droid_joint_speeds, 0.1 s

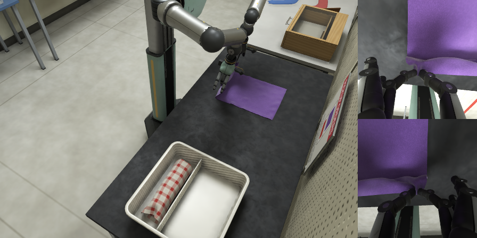R joints 93 27 -115 116 -69 -1 -95, 388 -111 122, -12 -1 -99, 4 -100 1, 1, tips 0 -12 144, 23 77 145, 0 7 144, -23 78 145. L joints 93 26 -115 118 -68 -2 -88, 375 104 120, -11 1 -99, 3 -100 -1, 1, tips 0 12 144, 23 -89 140, 0 -7 144, -23 -78 145. Torso joints 824. Base. Camera 756 -1247 1147, -33 56 -76, 86 51 0

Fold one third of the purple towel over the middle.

[-0.11, -0.26, -0.07, -0.98, 0.05, 0.48, -0.67, 1.00, 0.000, 0.000, 0.000, 0.000, 0.000, 0.000, 0.000, 0.000, 0.000, 0.000, 0.000, 0.000, -0.04, -0.19, -0.16, -0.89, 0.17, 0.49, -0.66, 1.00, 0.000, 0.000, 0.000, 0.000, 0.000, 0.000, 0.000, 0.000, 0.000, 0.000, 0.000, 0.000, 0.000, 0.000, 0.000, 0.00]
